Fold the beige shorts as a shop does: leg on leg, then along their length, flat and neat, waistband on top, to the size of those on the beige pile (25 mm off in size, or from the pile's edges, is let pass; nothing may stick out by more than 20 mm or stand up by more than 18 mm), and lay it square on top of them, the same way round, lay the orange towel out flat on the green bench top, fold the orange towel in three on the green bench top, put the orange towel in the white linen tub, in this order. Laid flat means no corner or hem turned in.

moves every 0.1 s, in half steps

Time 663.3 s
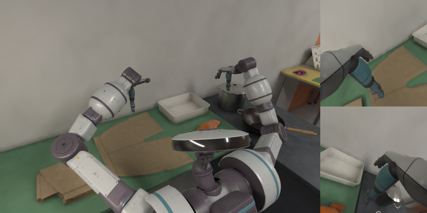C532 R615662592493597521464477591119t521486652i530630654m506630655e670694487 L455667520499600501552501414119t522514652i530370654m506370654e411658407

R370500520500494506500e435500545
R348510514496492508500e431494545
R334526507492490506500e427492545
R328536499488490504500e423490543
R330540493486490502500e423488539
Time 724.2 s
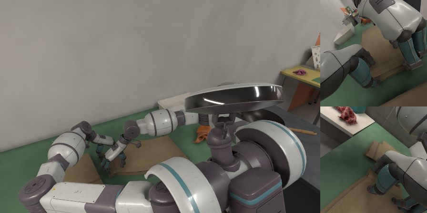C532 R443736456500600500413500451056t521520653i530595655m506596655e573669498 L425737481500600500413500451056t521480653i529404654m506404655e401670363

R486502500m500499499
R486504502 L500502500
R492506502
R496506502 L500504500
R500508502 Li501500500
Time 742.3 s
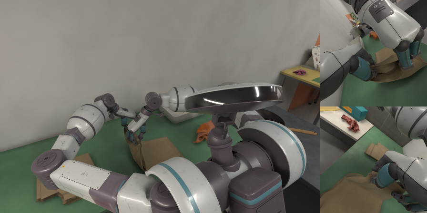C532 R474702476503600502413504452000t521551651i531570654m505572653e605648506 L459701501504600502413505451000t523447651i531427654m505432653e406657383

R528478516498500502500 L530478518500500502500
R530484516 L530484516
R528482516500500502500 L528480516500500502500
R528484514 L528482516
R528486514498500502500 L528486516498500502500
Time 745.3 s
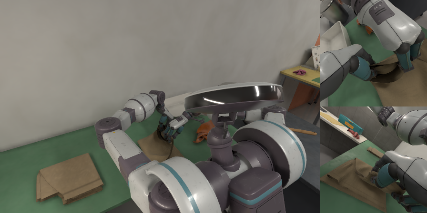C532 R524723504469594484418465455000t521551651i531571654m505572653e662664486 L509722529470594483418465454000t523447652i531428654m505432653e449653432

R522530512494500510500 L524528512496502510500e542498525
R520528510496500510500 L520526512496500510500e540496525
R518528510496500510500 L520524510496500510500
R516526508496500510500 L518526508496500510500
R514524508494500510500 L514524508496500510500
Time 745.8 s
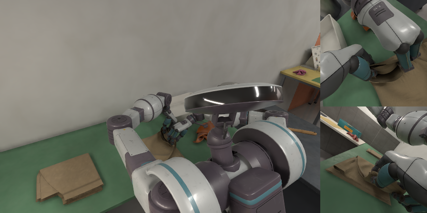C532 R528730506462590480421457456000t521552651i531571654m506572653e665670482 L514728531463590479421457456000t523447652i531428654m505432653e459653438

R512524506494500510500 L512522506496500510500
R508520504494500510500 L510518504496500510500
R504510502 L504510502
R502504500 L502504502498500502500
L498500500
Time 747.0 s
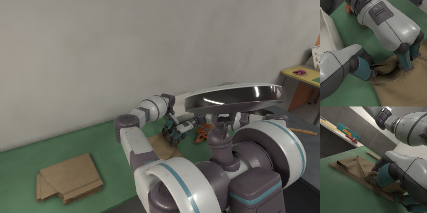C532 R531734507456586476424450458000t521552651i531571654m506572653e665673481 L516733532457587476424450458000t523448652i531428654m505433653e466654441

R506500502t502504498i499494497m500498499 L512508504t499496498i498507497m501499500
R506502502t501493502i499501500m500501501e502490502 L508504504t498506501i499501500m501496502
R504500502504500492500t501488502i500505500m500505501e500482506 L504500502504500492500t499512502i500497500m500492502
R502498502510500484500t501490502i500504501m500503501 L504498502510500484500t499509501i500499500m500495501
R502498500512500480500t501489501i500506500m500505500 L500500500512500480500t499510501i500495500m500495500
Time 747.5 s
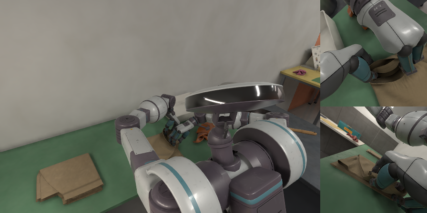C532 R532734508459588478423453457010t521543653i530574654m506574654e665670482 L518734534460589477423454457008t522456653i530427655m506427655e465656440

R500498500512500478500t500497500i500501500m500501500 L500500500510500478500t500502500i500499500m500499500
R502498502510500478500t500497500i500504500m500504500 L500498500510500478500t500503500i500496500m500497500
R502498502510500480500t500501500i500501500m500502500 L502498502510500480500t501500500i500499500m500499500e462516477
R502496502512500480500t500497500i500505500m500505500 L502498500512500480500t500504500i500495500m500495500
R502496500512500480500t500499500i500501500m500501500 L502496502512500478500t500501500i500499500m500499500
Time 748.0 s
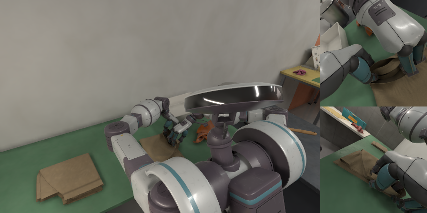C532 R533734508478597489415475453021t522537653i530579654m506579654e664665485 L520733534478597488415475453018t521461653i530423654m506423654e455661434

R502494500512500480500t500496500i500504500m500504500 L500496500510500478500t500504500i500496500m500496500
R502496500510500478500t500499500i500501500m500501500e486476516 L502496500510500480500t500501500i500499500m500499500
R502494502510500478500t500496500i500505500m500504500 L502496502512500480500t500504500i500495500m500495500
R502496502512500480500t500499500i500501500m500501500 L502496502512500478500t500501500i500499500m500499500
R502496500512500480500t500496500i500504500m500504500 L500498500510500478500t500504500i500496500m500496500
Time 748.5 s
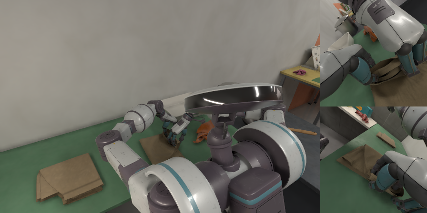C532 R534733509494600498413494452029t521533653i530583655m506583654e660659488 L521732535495600498413494452026t521465653i530419654m506418654e448669427

R500494500510500480500t500499500i500501500m500501500 L500496500510500480500t500501500i500499500m500499500
R502496500510500478500t500495500i500504500m500504500 L502496502510500480500t500505500i500496500m500496500
R504496502512500478500t500499500i500501500m500501500 L502496502510500478500t500501500i500499500m500499500e484530476
R504496502512500480500t500496500i500504500m500504500 L504496502512498478500t500505500i500496500m500496500
R504494502510500480500t500499500i500501500m500501500 L504494502512498480500t500501500i500499500m500499500
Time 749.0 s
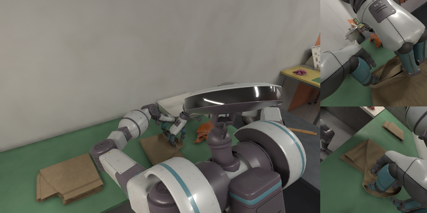C532 R536732510513599508413515452036t521530653i530587655m506586654e655657492 L522731536513599507414515452033t521469653i530415655m506415655e443678420

R504494502510500480500t500496500i500504500m500504500 L504494502510500480500t500504500i500496500m500496500
R506496502512500478500t500499500i500501500m500501500e474482516 L502494504510500480500t500501500i500499500m500499500
R506498502512500478500t500496500i500504500m500504500 L504496504512500478500t500504500i500496500m500496500
R504494504512500480500t500493500i500506500m500506500 L504496504512500478500t500507500i500494500m500494500
R502496502510500480500t500490500i500509500m500510500 L502498502510500480500t500510500i500490500m500490500
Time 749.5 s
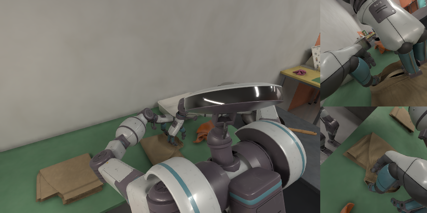C532 R538730511532593519419537455047t521525653i530592655m505592654e648653495 L524729537533593518419538455044t521474653i530410655m506410655e443689414

R502498500510500480500t500488500i500511500m500511500 L502496502510500482500t500512500i500489500m500489500
R506500502i500509500 L504500502506500488500t500510500i500490500m500490500
R510502506i500507500m500505500 L508504504
R516504508500500498500i499505500 L516502508
R518506510 L520504508t501502500
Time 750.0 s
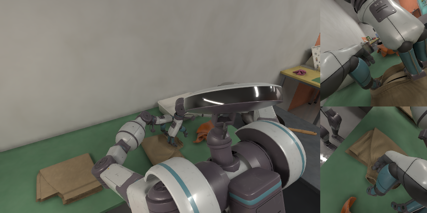C532 R540730512540589523422547457070t521513653i530604655m505603654e645653497 L526729538541588523423547457069t521486653i530397655m506397655e446694412

R518506512 L520506510
R518506512i500501500 L518506512t500501500
R520506512m501500500 L520504512e514496512
R522504512i501500500 L522502512e514496512
R522504510i501499500 L522502512e516498512
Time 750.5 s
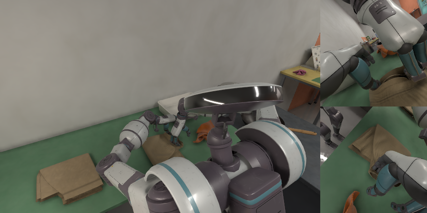C532 R546732515541588523423547457071t521513653i529606655m506603654e649652495 L531730541541588522423547457070t521487653i530397655m506397655e450694416

R520502510i500498500 L520504510e516500510
R518502512i500498500 L518502510e514498510
R518500512 L518500510e514498510
R518502510 L518500510e514498510
R518500510m499500500 L518500510e514498510
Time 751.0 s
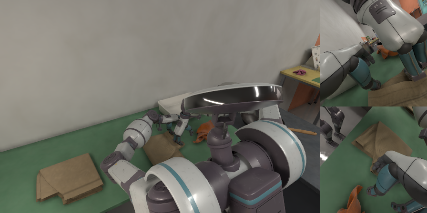C532 R550732518541588523423547457070t521513653i530604655m506603654e653652494 L536730544541588522423547457070t521487653i530397655m506397655e454693419

R520500510 L520500510e516498510
R520500510 L520500510e516498510
R518500510 L520500510e516498510
R518502510 L518502510e516498510
R518500512 L518500512e516498510
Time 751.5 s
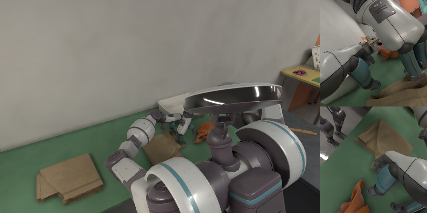C532 R556732521541588523423547457070t521513653i530604655m505603654e656651492 L541730547541589522423547457070t521487653i530397655m506397655e458693422

R518500512 L518500510e514496510
R512500506 L512500506
R504500502
hold
hold
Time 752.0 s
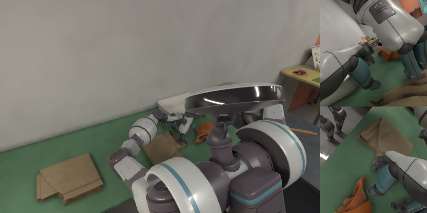C532 R558732522541588523423547457070t521513653i530604655m505603654e658651491 L544730548541589522423546457070t521487653i530397655m506397655e460692423

hold
R504484502500500502500 L502488502500500502500
R508468504498500504500 L504474502498500506500
R508460504498500504500 L504464502496500508500
R506464502498500504500 L504468500494500510500
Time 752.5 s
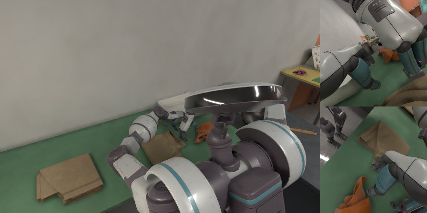C532 R559727523539589522422545457070t521513653i530604655m505603654e660649490 L544726549538590521421543456070t521487653i530397655m506397655e459688425

R504466502498500504500e510482496 L502470500494500510500
R500468500496500504500 L500470502496500508500
R492468494 L492472496
R480470488 L480472488
R466470479 L464470479e458484485
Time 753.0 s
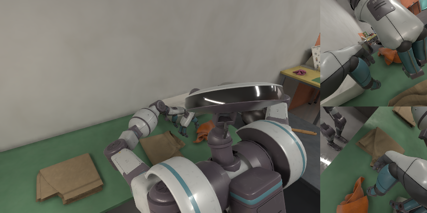C532 R558718522536591521420542456070t521513653i530604655m505603654e661646490 L543718547533593519419538455070t521487653i530397655m506397655e456681427

R456472471 L452472473
R453478467 L448478471
R450486469 L450484471
R452496469e466498517 L452496471
R454502471 L452504471
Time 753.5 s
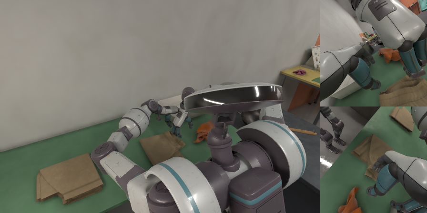C532 R545714514537591521421542456070t521513653i530604655m505603654e653646494 L530713540533593519419538455070t521487653i530397655m506397655e444680419

R454508471 L452510471
R452514469 L452514471e467504467
R454518469 L454518471
R456520471 L458518473
R466520477 L466522477
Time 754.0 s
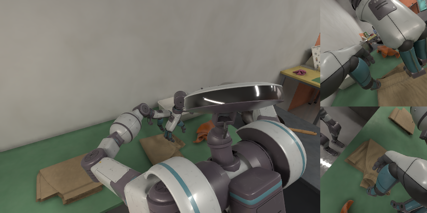C532 R533717506537591521421542456070t521513653i530604655m505603654e643648498 L518717532533593519419538455070t521487653i530397655m506397655e435683410

R474518484 L472518484
R482518490 L484518486
R488518492 L490518490
R492518496 L492518494
R494520496 L492516496
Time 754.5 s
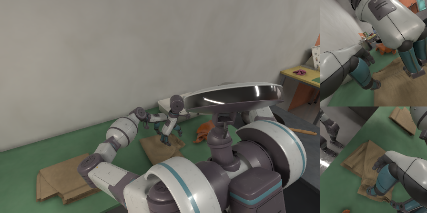C532 R529722503537591521421542456070t521513653i530604655m505603654e638651499 L513722529533593519419538455070t521487653i530397655m506397655e433686406

R494520496 L496518496
R496518498 L498516496
R498512500 L500512498
hold
hold
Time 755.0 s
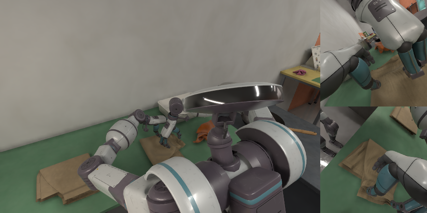C532 R528726503537591521421542456070t521513653i530604655m505603654e637653499 L513725528533593518419538455070t521487653i530397655m506397655e433688405

hold
R510506504 L506504510
R520510510e518494496 L514510522e516494522
R526512514 L518512528e522496528
R528512516 L518510528
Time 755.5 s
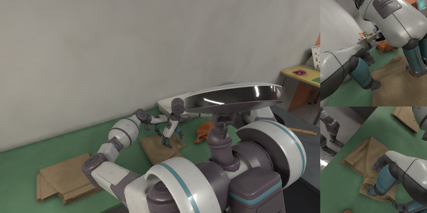C532 R532728505537591521421542456070t521513653i530604655m505603654e640652499 L515727533533593518419538455070t521487653i530397655m506397655e436687409

R526510514 L518510524
R522508512 L518508520
R522506510 L520506518
R524506512 L520506518
R524504512 L520504518
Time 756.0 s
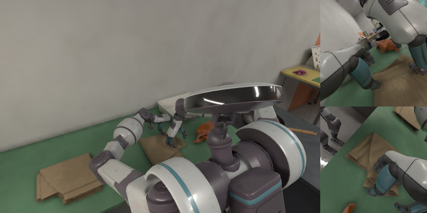C532 R538730508537591521421542456070t521513653i530604655m505603654e646653497 L520729538533593518419538455070t521487653i530397655m506397655e443688414

R524504512 L520504516
R524504512 L520504516
R522504512 L520504516
R520504510 L518504516
R520504510 L518502514
